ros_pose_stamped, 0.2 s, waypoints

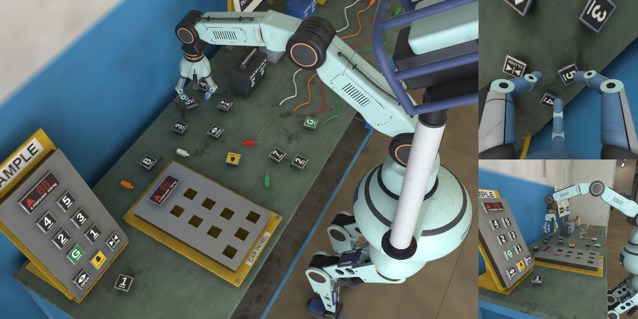R 630 44 68, -1 0 -100, 100 7 -1, 56, tips 0 -36 147, 31 18 146, -31 18 147. Base. Camera -20 957 1263, 27 -51 -81, -87 -50 2
pose: {position: {x: 0.6297, y: 0.0444, z: 0.0682}, orientation: {x: -0.683, y: -0.730, z: 0.001, w: 0.005}}
gripper: {position: 0.0564}
thumb: {thumb_x: 0.0000, thumb_y: -0.0361, thumb_z: 0.1468}
index: {index_x: 0.0314, index_y: 0.0181, index_z: 0.1465}
middle: {middle_x: -0.0315, middle_y: 0.0179, middle_z: 0.1466}
base: {forward: 0.0000, left: 0.0000, turn_left: 0.000}

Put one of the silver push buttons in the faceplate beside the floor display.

pose: {position: {x: 0.6441, y: -0.0021, z: 0.0639}, orientation: {x: -0.680, y: -0.733, z: 0.000, w: 0.000}}
gripper: {position: 0.0569}
thumb: {thumb_x: 0.0000, thumb_y: -0.0362, thumb_z: 0.1468}
index: {index_x: 0.0320, index_y: 0.0179, index_z: 0.1468}
middle: {middle_x: -0.0318, middle_y: 0.0180, middle_z: 0.1467}
